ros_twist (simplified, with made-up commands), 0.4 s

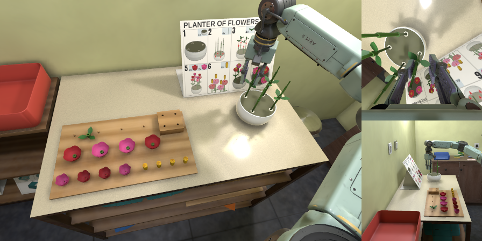R 802 -12 160, 0 -6 -100, 31 95 -6, 34. Base. Camera 229 197 629, 59 3 -81, 13 -99 6

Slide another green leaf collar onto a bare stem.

twist: {linear: {x: 0.001, y: 0.001, z: -0.001}, angular: {x: 0.01, y: 0.02, z: 0.00}}
gripper: {position: 0.049}
cmd_vel: {linear: {x: 0.000, y: 0.000}, angular: {z: 0.000}}
